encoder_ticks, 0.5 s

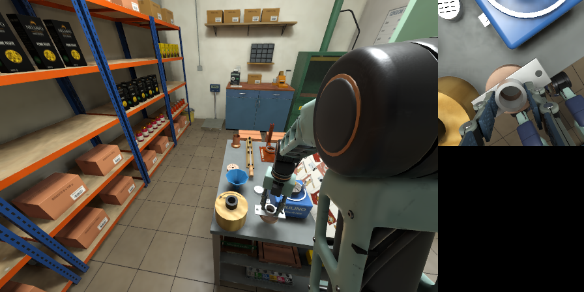R joints -34 14 -34 123 10 47 11, 405 25 931, -1 -1 -100, -27 -96 1, 43. Torso joints 311. Base. Head 12 33. Camera 7 154 1467, 82 18 -55, 22 -98 0
1656,2202,1666,3448,2159,2578,2170,43,311,0,0,2048,2189,2426

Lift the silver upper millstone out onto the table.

1709,2304,1725,3498,2255,2439,2092,33,311,0,0,2048,2189,2426
